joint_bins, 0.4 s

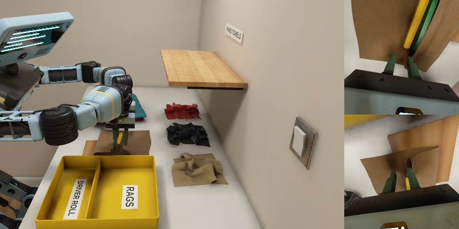R joints 133 21 -93 84 98 -90 -26, 568 -78 47, -1 1 -100, -100 0 1, 30. L joints 126 20 -84 84 90 -97 -26, 569 80 37, -1 1 -100, -100 0 1, 30. Torso joints 271. Base. Camera 627 -1196 661, 12 91 -40, 99 -10 5

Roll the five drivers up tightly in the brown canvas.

130 127 130 124 130 124 126 69 131 127 131 124 130 124 126 68 128 128 128 128
